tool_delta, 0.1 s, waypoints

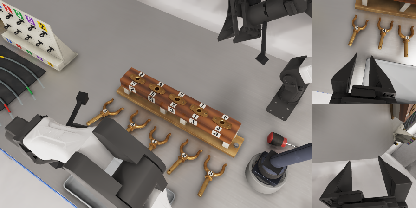R 215 617 667, -63 68 38, -77 -49 -41, 75. L -192 689 384, 21 85 48, 83 11 -55, 38. Camera 764, -2 82 57, 100 2 0

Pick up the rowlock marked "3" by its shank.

R524563475487506517500 L521460529483506512500
